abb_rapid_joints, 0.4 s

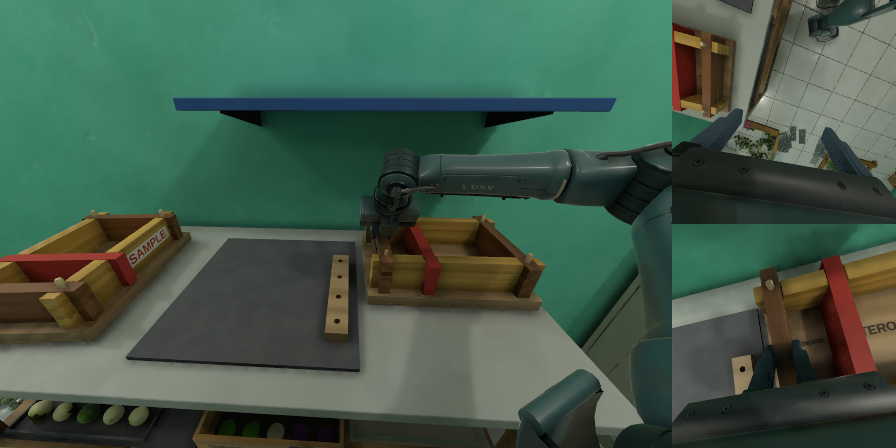R joints 124 58 -118 111 -105 78 78, 517 -322 956, 48 -23 -85, -43 -90 0, 23. L joints 156 55 -129 76 -61 116 -95, 401 422 1156, 0 -1 -100, -94 34 0, 110. Torso joints 283. Base. Camera 113 -36 1239, 81 -34 -47, -39 -92 0
T_ROB_R: MoveAbsJ [124.3,58.4,-118.2,111.3,-104.7,77.5,78.2], vmax, fine, tool0;
T_ROB_R: g_MoveTo 23.2;
T_ROB_L: MoveAbsJ [155.8,55.5,-129.2,76.4,-61.3,115.6,-94.5], vmax, fine, tool0;
T_ROB_L: g_MoveTo 110.0;
Set_torso [283.1];
Set_base [0.0,0.0,0.0];

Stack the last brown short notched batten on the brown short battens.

T_ROB_R: MoveAbsJ [123.1,58.6,-118.6,111.7,-106.0,76.6,79.1], vmax, fine, tool0;
T_ROB_R: g_MoveTo 0.4;
Set_base [0.0,0.1,0.0];
